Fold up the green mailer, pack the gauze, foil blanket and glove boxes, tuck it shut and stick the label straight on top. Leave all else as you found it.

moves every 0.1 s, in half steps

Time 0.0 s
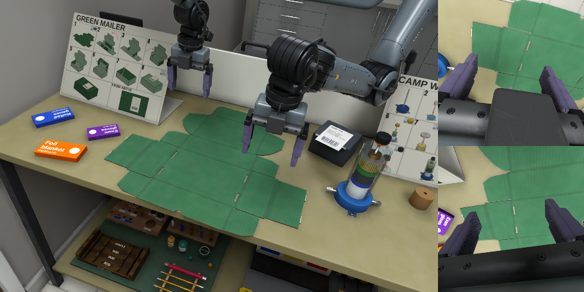C538 R490610449500600500595500468094e436522493 L538607377500600500405500532094e607582427

hold
L498498499
L492492493494506500500
L482482485487512502500
L470472477478520503500
L459460471469530504500
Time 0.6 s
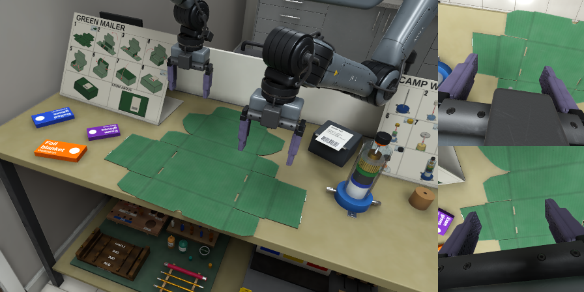C538 R490610449500600500595500468094e436522493 L534603374499600490409503540094e606581424

L447446469460538506500
L434436471454544504500
L423430478449552502500
L415426488443560500500
L415428503440568497500
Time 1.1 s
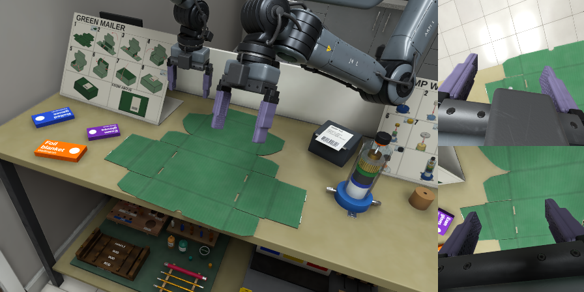C538 R490610449500600500595500468094e436522493 L515585367483585451435527571094e606574411

L413436519439574492500
L416452537439578488500
L425472553441582482500
L442500565443584475500
L460530575447588469500
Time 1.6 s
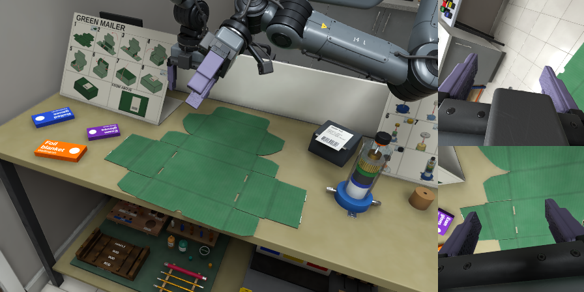C538 R490610449500600500595500468094e436522493 L494575378448557436500575566094e609558392

L484560579451590463500
L515590581460590455500e527436450
L548614575469588449500e528432455
L586628565478582446500e530432460
L621634549486576442500e531434464
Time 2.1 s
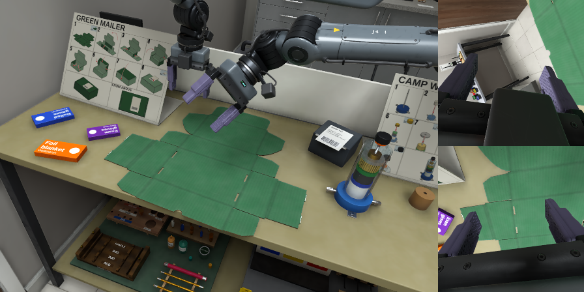C538 R490610449500600500595500468094e436522493 L502601399432566468568573508094e616540379

L647626535493568441500e529436470
L662610519499556441500e530440474
L667588506504546444500e530446480
L663568498507538448500e524450485
L651550496509530454500e519452487
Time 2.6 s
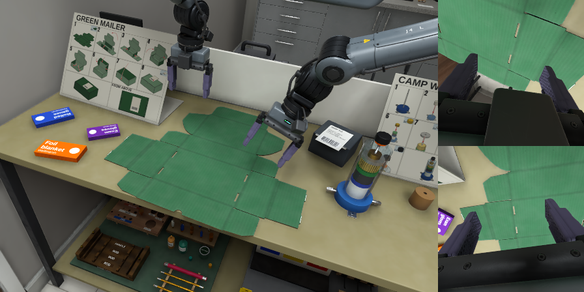C538 R490610449500600500595500468094e436522493 L545628403466594495589531466094e625524372

L628532495508522463500e518462491
L605518495508514469500e513468494
L575510496508510477500e505478497
L543506498504506487500
L516502501
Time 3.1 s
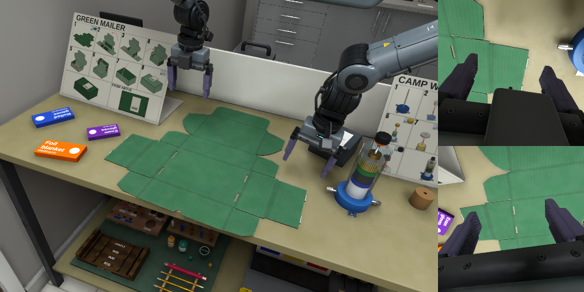C538 R490610449500600500595500468094e436522493 L571633401490599505589511455094e628517371

L504500501
hold
hold
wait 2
R503502499500496500500
R505502497501490498500
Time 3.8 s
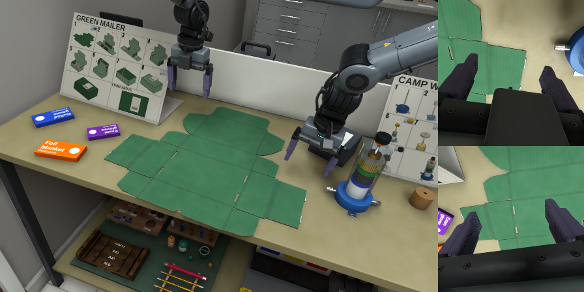C538 R490610449500600500595500469094e436522493 L571633402490599505589511455094e629517371

R507504498501484498500
R508506496499480497500
R510508495499474497500e498498493
R512510496499470496500e499496489
R515510494499464496500e500500487 L500500500
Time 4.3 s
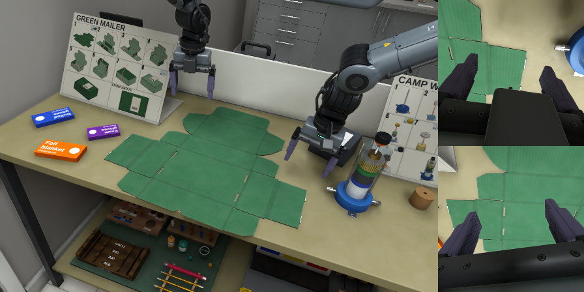C538 R493612447503600500599497490094e436522491 L571633402490599505589511455094e629517371

R516512495497458495500e502500488
R519512494497456495500e501500485
R517514493497452497500e499500483
R517514493495448496500e501498485
R518514491496444494500e501498484
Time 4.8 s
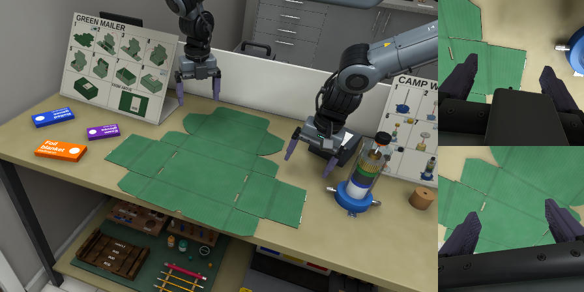C538 R497616446507600499594494534094e436522486 L571633402490599505589511455094e629517371

R515516492496440494500e502496482
R515518492493438496500e504498480
R515518494492438497500e503498480
R513516494492436497500e503496480
R511516493492434497500e503494478
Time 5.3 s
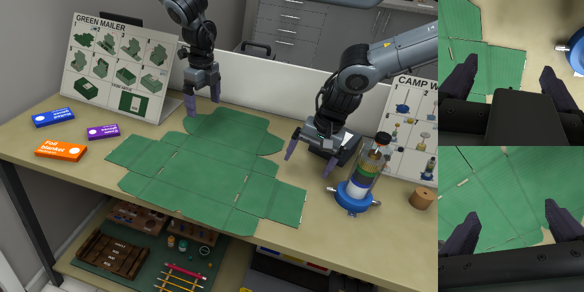C538 R502621444511599499558494581094e437522481 L571633402490599505589511455094e629517371

R509518492492434497500e503494478
R506518494490434499500e504494480
R504518495490434499500e504492480
R502516494491436501500e501490479
R500516494491436501500e503490478
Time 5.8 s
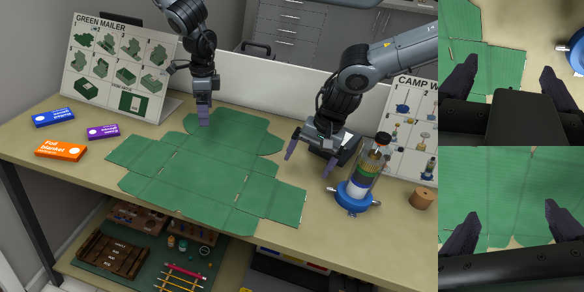C538 R503625442513599499499502600094e438520475 L571633402490599505589511455094e629517371

R497516495491438501500e504492482
R495516496491440501500e501488484
R493514496491444501500e503488486
R491512495491448503500e503488486
R491512495492450504500e503492486
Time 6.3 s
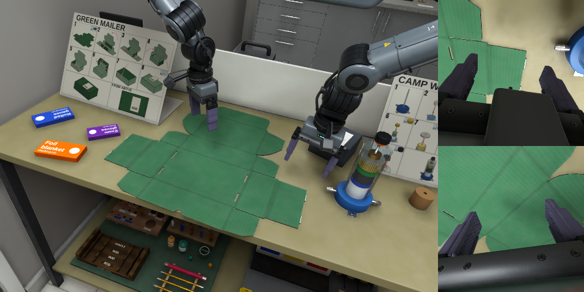C538 R502630441512599497446509584094e439517470 L571633402490599505589511455094e629517371

R491512497494454504500e500492487
R491510497495460503500e502490488
R489508496495464503500e501488490
R491506497495468503500e503492492
R492506497495474503500e502494494
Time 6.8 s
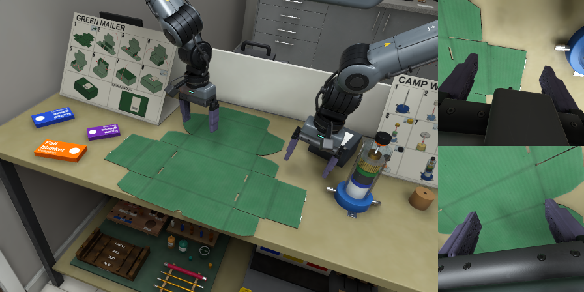C538 R499632440510599496419511557094e439514467 L571633402490599505589511455094e629517371

R494504498497478503500
R494502498497484501500
R496502499497490501500
hold
R500500500500498500500
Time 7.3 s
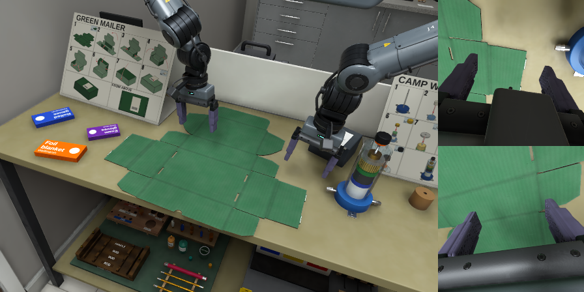C538 R498633439509599495412510546094e440514466 L571633402490599505589511455094e629517371

hold
hold
hold
B499498501
B497488505
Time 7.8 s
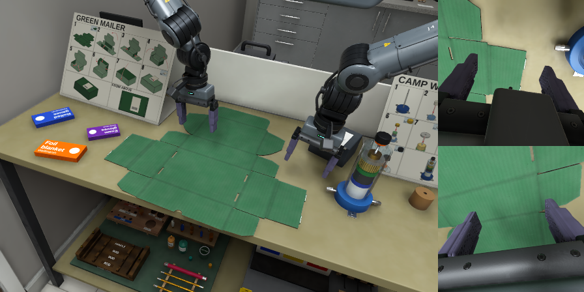C538 R497633439510599495411511545094e439514467 L571633402490599505589511455094e629517371

B493473511
L492500504500500500500 B489459516
B486451519
B486448520
B487450520
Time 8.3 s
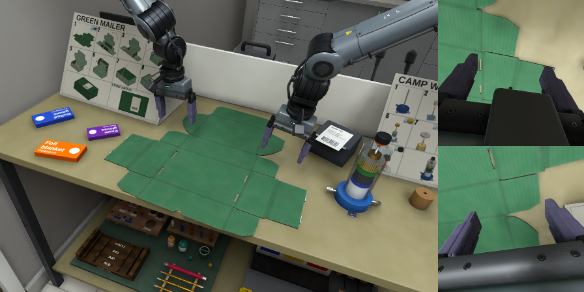C538 R479633448510599496409510539094e422514470 L555633415490599504591511461094e616517386

R501500498 L501500498 B489458517
B492471511
B496487505
hold
hold
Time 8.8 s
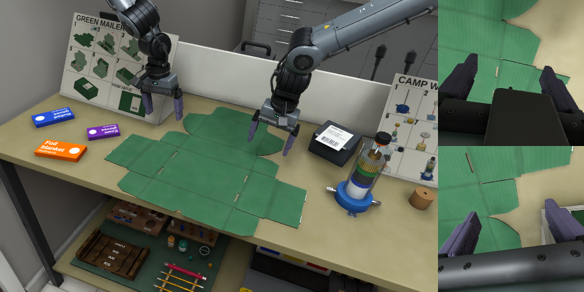C538 R471633451510599496407511536094e411514472 L548633420490599504593510464094e608517395

hold
hold
hold
hold
R500518500500500500460e501518503 L508518496500500500460e514522503
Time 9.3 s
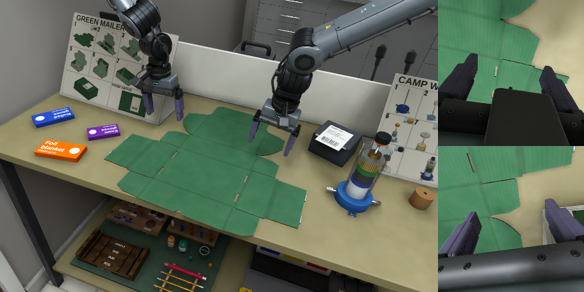C538 R472634451510599496407511536094e411514472 L548634420490599504592511463094e608517395

R500538500500500500460e502538507 L515538492500500500460e530544506
R503546503500502500460e501544509 L521546494500500500460e537554510
R501544503e503542509 L522544492500500500460e536550512
R500546500500500500460e503542509 L520544492500500500460
R500546500500500500460e505542510 L520544492500502500467
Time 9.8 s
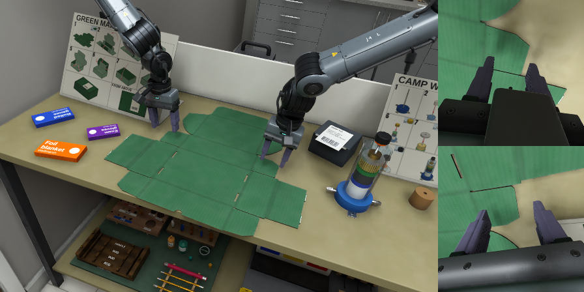C538 R472646451510599496408510537056e412525474 L554646418490599504592511463041e616529398

R502540501500500500467e505538510 L518542491e517532512
R502534501e504534512 L515536492e525538515
R499526502 L509526497e515530511
R497518501 L503518499
R498510499 L498510499
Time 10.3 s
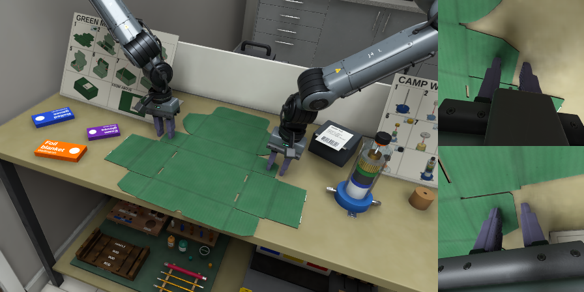C538 R472653451510599496408510537030e413532476 L557653417491599504592510463030e620536400

hold
hold
R508508494 L489508502
R515506492 L482506504
R520504490 L477504507
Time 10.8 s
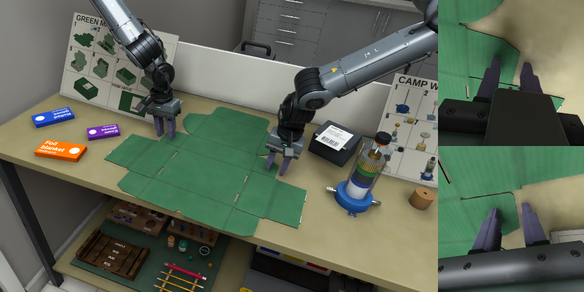C538 R473653451508600497408508537031e414533474 L555653417492600503593509463030e618536400

R523502489497500495500 L474502508
R513500494 L487500506
R512496496 L492496506
R512488496 L492488506
R511480493 L490480505
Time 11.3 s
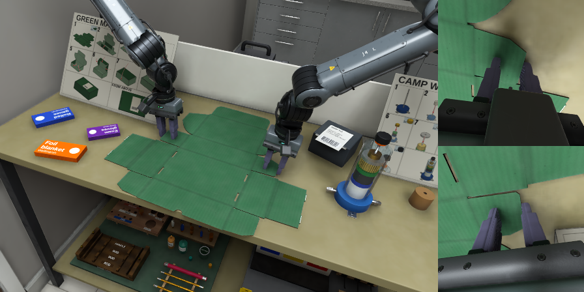C538 R474651450508600497408509537032e414533473 L554651418492600503592509463031e617536400

R513472492497500495500 L485472506503500505500
R516466491496500492500 L483466507502500507500
R520462490495500490500 L478464508503500509500
R520466490496500488500 L478468508504500512500
R503488499494500485500 L497488501506500515500
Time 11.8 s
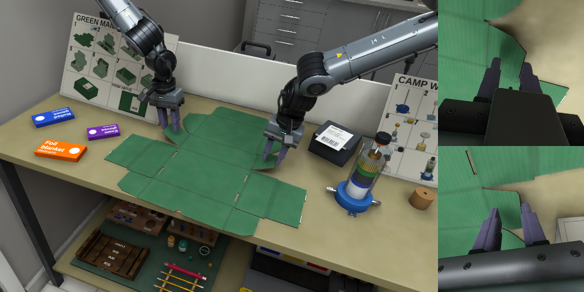C538 R476643449514599495408515537031e412529476 L552643419487599505592514463031e620532399

R481514506492500485500 L518512491507500517500
R475536511492500485500 L527534490508500515500
R480542508494500485500 L522542492504500512500
R491532503 L507534498501500509500
R503516499e504516506 L495518503501500504500e495508503
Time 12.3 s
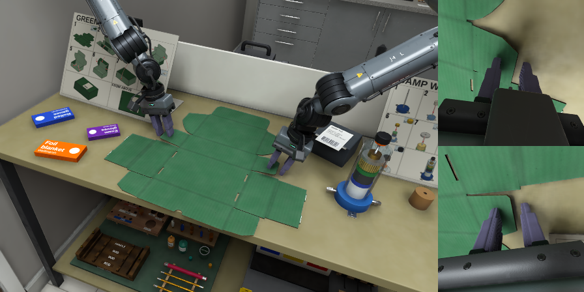C538 R472651451524597491410526536030e409530486 L557652417476597509590526464030e631536403

R515506492 L486506504
R519500494 L478500508
R517490493497500495500 L480490508503500505500
R512476496495500490500 L487478506505500510500
R515464494492500485500 L483464507505500516500
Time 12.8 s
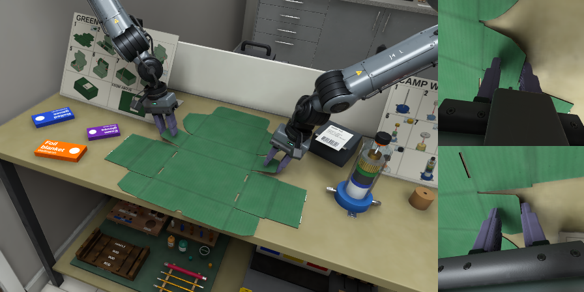C538 R475648450528595489412530536031e409531487 L554648418472595511589530465031e630535403

R520458492492500480500 L478458509508500520500
R527454490491500478500 L471454511509502522500
R529456489491500478500 L468456513509502522500
R520472492494500485500 L480472508506500515500
hold
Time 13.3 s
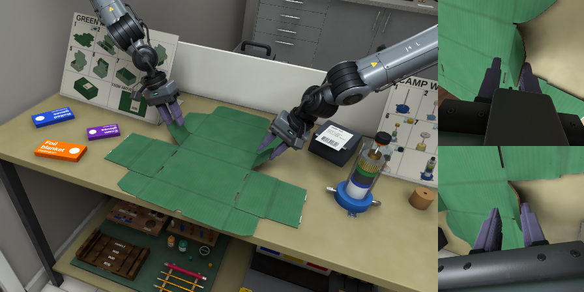C538 R481639447543589483418546533030e406527495 L547639421457589517582546467030e638533404

hold
hold
R527490488499500496500 L473490512503500505500
R556482477496500492500 L444482523504500508500
R568492472499500497500 L432492528501500503500e446514486
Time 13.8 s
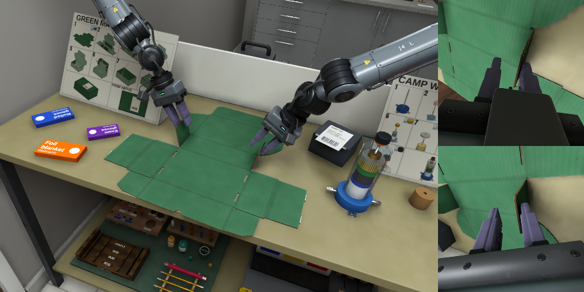C538 R489636444545587481419549532030e407528492 L540637424454587518581549467030e635534404

R568512472503500503500e527530427 L430510527499500497500e425520485
R566532474502500507500e538538418 L437532525496500492500
R554546478502500507500 L446546522496500492500
R538552487503500505500 L462550519497500495500
R524542491 L477542511
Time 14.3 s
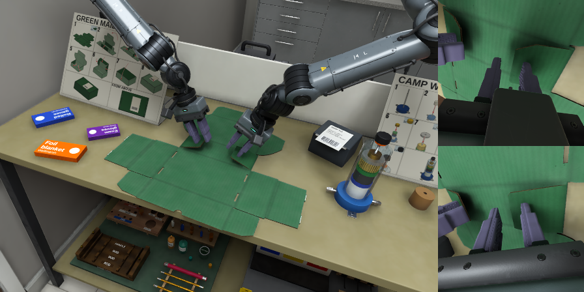C538 R503647438541590484417544533030e417539474 L525647430459590516583544466030e616542402

R515500494501500503500 L487502506499500497500
R506456494501500504500 L494458500499500496500
R488430485502500507500 L496430480498500493500
R468428475505500510500 L503428459495500490500
R436462457506500515500 L515462425494500485500e490446480
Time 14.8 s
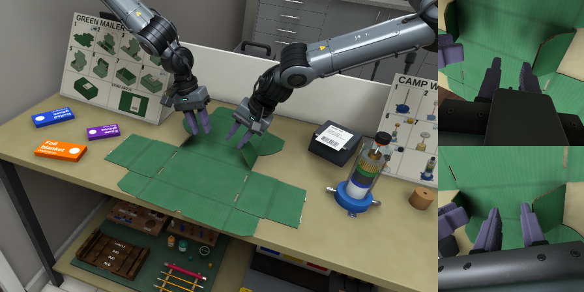C538 R500634434535593485414538534030e416533471 L525634424465593514586538465030e613535400

R409502444507500517500e497466484 L527502395493500483500
R396520440509500518500 L533518384491500482500
R395520437509500518500 L531520384493500483500
R394520439509500518500 L531522382494500481500
R395522437506500519500 L531520382492500480500
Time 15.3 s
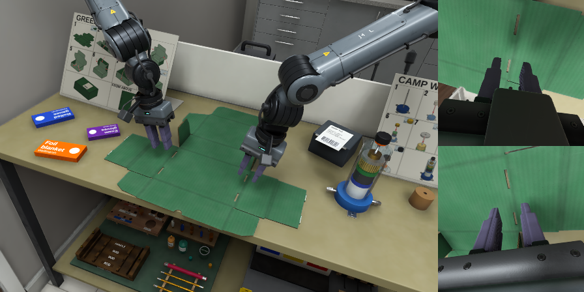C538 R471639417519598493409520537030e416527466 L533639392482598508591520463030e607528397

R397524436507500517500 L528524385493500483500
R405528438506500515500 L524528390494500487500
R426530443503500509500e527506463 L514530408494500492500
R450530454 L504530432
R475518473 L499518464
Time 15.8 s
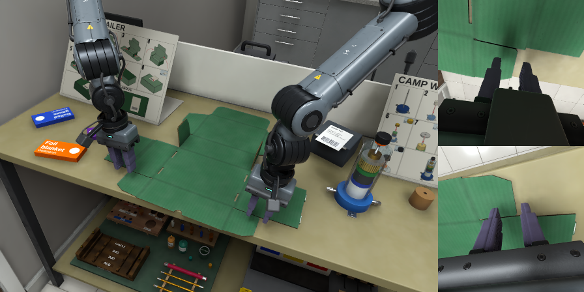C538 R451646402510599496408511537030e423528457 L538646367490599504592511463030e594532399

L500506487
hold
hold
R500518500 L498520499
R501536498 L496536499
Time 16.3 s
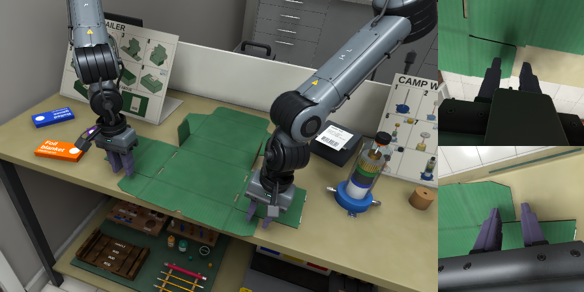C538 R451649401510599496408511537030e424530457 L537650366490599504592511463030e592534401

R506534500 L494532504
R510518495 L491518503
R513508492 L487508502
R518504489 L481504506
R521504488 L478504509
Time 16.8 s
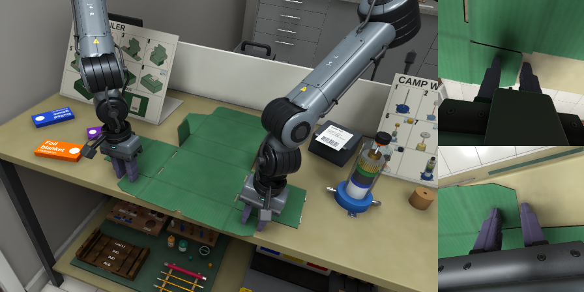C538 R453653401509600497408509538031e427533454 L535653368491600503592510463031e587537403

R515502492 L483504507
R512500496 L487500506
R511496498 L489496507
R512488496 L490488505
R510480495 L490482505
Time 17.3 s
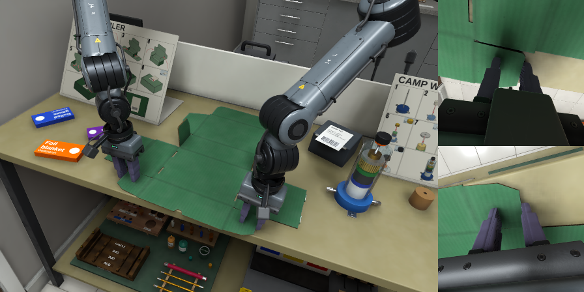C538 R454651400508600497408509538032e427533454 L534651368492600503592509463031e586537403

R513472494497500495500 L485474506503500505500
R515466492496500492500 L480466508504500508500
R520464490497500491500 L478462509503502509500
R520468490495500490500 L478468509504502512500
R501488498494500487500 L497490501506500515500
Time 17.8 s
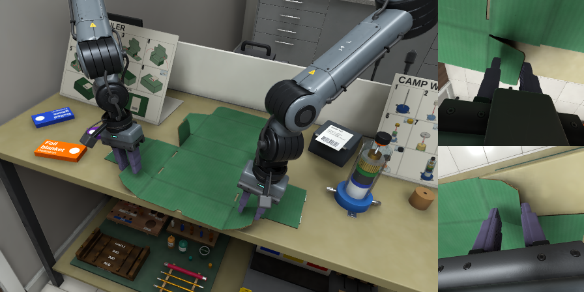C538 R456643399514599495408515538031e424528456 L532643369486599505592515463031e591531400

R480512508492498485500 L519514494506500515500
R473534512492500485500 L527534490506500515500
R480544510494500487500 L520542492506500515500
R494532504496500492500 L507534498
R505516497 L496518501
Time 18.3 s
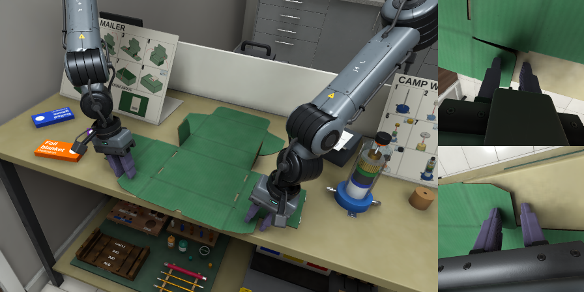C538 R452651401524597490411526536030e421533462 L536652367476597510590526464030e597537401

R513506492 L484506505
R518500489 L478500508499500502500
R523490489498500493500 L483490507503500505500
R512476496497500491500 L490478505505500510500
R517464493492498485500e482480517 L485464508506502515500
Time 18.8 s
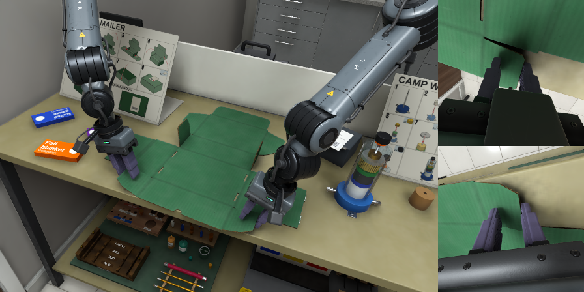C538 R455648400528595489412530536031e421533462 L533648368472595511589530465031e597537401

R522458492492498480500 L478456509506502519500e535478489
R527454490491500478500 L473454512509500522500e535482491
R530456487491500478500 L473456512509500522500e530490491
R520472492494500485500 L480472508506500515500
hold
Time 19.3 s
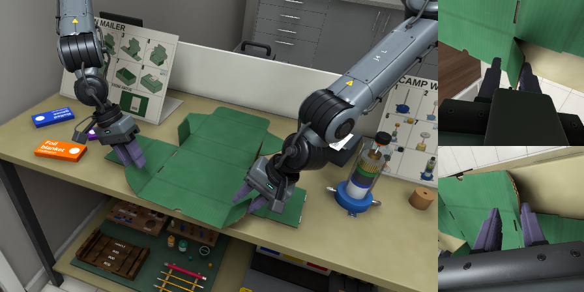C538 R461639398543589483418546533030e417529467 L527639371458589517582546466030e605533399

hold
hold
hold
R527490488497500495500 L473490512503500505500
R556482477496500492500 L444482523504500508500
R568492472499500497500 L431492529
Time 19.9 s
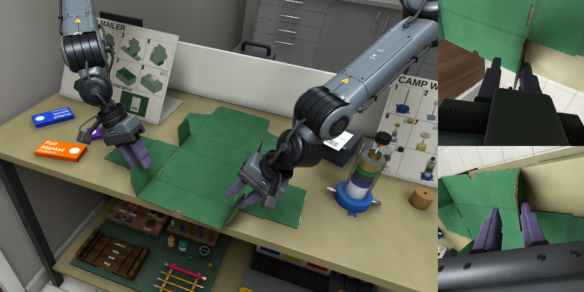C538 R467637395545587481419549533030e418530466 L521637373455587518581549467030e604534399

R568512472501500503500 L431512529499500497500
R565532476504500508500 L436532527496500492500
R556546479504500508500 L444546521497500491500
R539552486503500505500 L461550516
R524542491 L475540511
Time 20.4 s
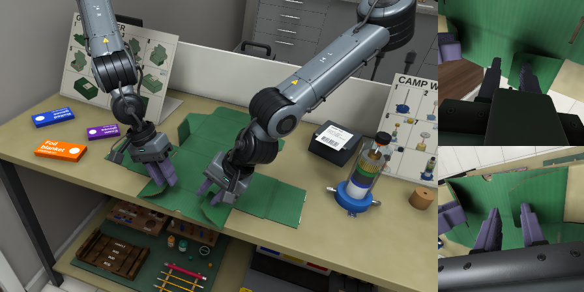C538 R482645389541590484417544534030e429537454 L506645379459590517583544466030e585540404

R514500496501500503500 L488500504498500499500
R506454500501500504500 L494456504497500497500
R499424515502500507500e470448509 L511426510496498492500
R495422540505500510500 L533422526496500488500
R482454578508500515500 L570452543494500485500
